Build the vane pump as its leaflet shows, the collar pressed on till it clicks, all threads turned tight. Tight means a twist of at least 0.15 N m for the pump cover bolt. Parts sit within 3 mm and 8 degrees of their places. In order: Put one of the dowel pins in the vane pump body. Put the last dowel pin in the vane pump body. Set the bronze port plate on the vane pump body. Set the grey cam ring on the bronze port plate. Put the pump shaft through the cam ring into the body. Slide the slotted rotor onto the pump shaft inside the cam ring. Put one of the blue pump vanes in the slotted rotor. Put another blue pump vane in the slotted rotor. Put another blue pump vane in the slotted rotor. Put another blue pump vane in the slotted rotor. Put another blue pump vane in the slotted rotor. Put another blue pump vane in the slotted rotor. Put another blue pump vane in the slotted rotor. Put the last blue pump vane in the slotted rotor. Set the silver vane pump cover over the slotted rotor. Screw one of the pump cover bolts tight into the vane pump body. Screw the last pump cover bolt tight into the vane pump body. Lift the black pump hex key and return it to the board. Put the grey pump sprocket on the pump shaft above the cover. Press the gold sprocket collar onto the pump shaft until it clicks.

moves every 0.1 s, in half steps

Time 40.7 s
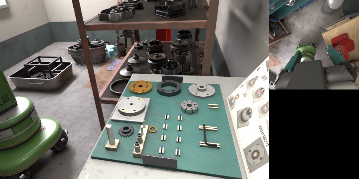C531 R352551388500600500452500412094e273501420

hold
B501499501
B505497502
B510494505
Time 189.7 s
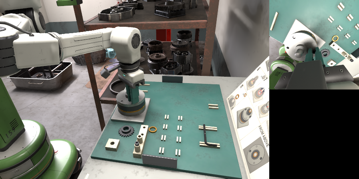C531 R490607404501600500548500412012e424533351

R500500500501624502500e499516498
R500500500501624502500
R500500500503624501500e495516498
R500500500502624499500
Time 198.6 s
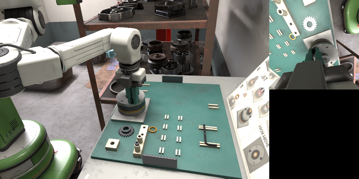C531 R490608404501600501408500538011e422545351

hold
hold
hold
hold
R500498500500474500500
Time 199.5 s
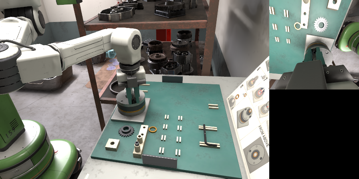C531 R490608404501600501403501476016e423542350

R498498501499384498500e502476499
R498500501500384500500
R500500500500384500500
R502500499499384498500e505484502
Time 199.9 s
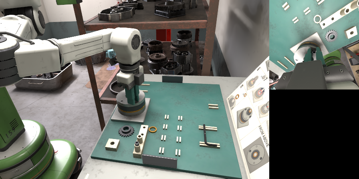C531 R490608404500600501453501412016e423538350

R500498500499384498500
R498498501499384498500
R498500501499384498500e504484500
R500500500497384499500
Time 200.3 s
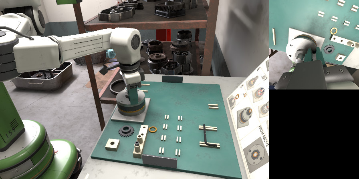C531 R490608404501600501534501406016e423535350

R502500499497384499500
R500500500500386500500
R498498501500386500500e500482500
R500500500499384498500
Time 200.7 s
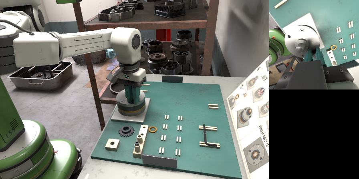C531 R490608404501600501593500462016e424532351

R500500500499384498500e504482503
R500498500499384498500
R500498500499384498500
R500500500500384500500
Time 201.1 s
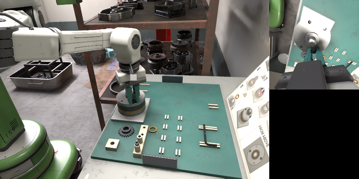C531 R490608404501600501590499544016e425529351

R500500500500384500500e504482503
R500500500499384498500
R500498500499384498500
R500498500499410498500
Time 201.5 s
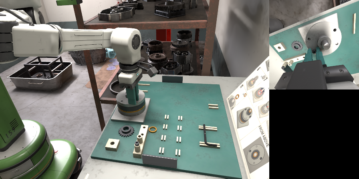C531 R490608404501600501527499596016e425526351

R500500500500454500500
hold
hold
hold
R498498501500500500483
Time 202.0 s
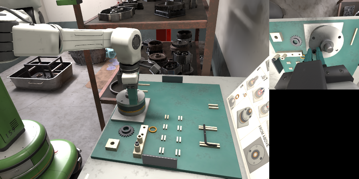C531 R490608404500600501507499600016e425526352

hold
hold
hold
hold
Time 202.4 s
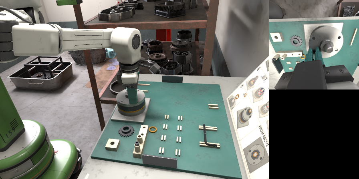C531 R490608404500600501507499600011e425526351

hold
R500500500500526500500e500496500
R500500500500570500500
R500500500500602500500
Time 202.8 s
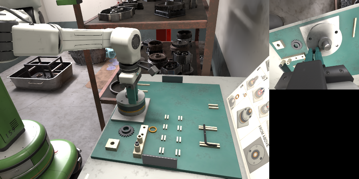C531 R490608404501600501538499592011e425526351

R500500500500614500500e496512497
R500500500501616502500
R500500500501616502500
R500500500501616502500e499510498
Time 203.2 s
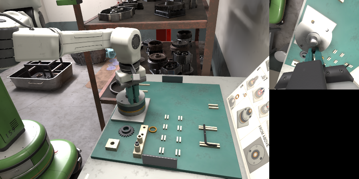C531 R490608404501600501594499533011e425529351

R500500500501616502500
R499500498501616502500
R499500498501616502500e497514499
R499500498501616502500
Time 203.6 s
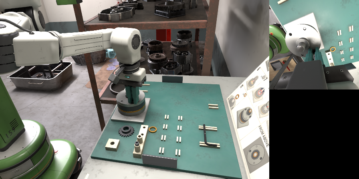C531 R490608404501600501588500452011e424532351

R500500500501616502500
R500500500501616502500e500512500
R500500500501616502500
R499500498501616502500
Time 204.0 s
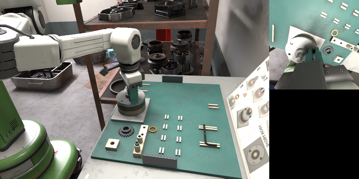C531 R490608404501600501523501403011e424535350

R499500498501616502500e497512499
R499500498501616502500
R500500500501616502500
R500500500501616502500e497516499
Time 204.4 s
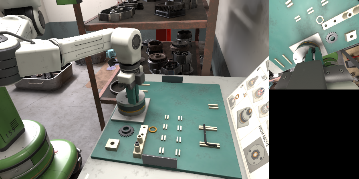C531 R490608404500600501443501418011e423538350

R500500500500616500500
R500500500500616500500
R500500500500616500500e496522500
R500500500500616500500
